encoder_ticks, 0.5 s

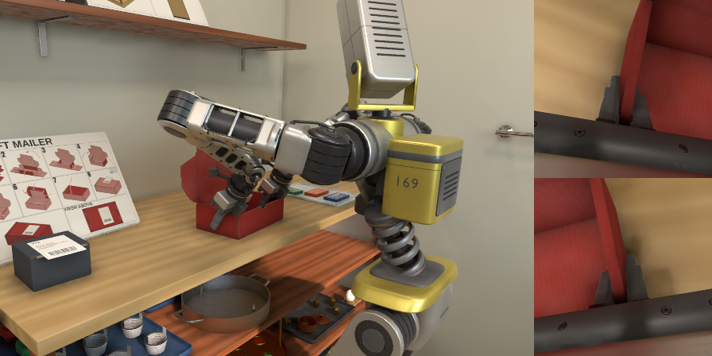R joints 102 36 -123 115 53 -57 89, 482 -127 883, 52 5 -86, 10 -100 0, 9. L joints 105 25 -125 118 -126 67 -68, 457 101 890, 55 6 -84, 11 -99 -1, 9. Torso joints 397. Base. Camera -361 889 1274, 61 -76 -21, -77 -63 3
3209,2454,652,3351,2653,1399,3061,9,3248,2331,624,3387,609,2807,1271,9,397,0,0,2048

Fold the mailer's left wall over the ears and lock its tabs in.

3190,2453,645,3350,2606,1400,3093,6,3220,2317,609,3371,579,2797,1287,20,394,0,0,2048
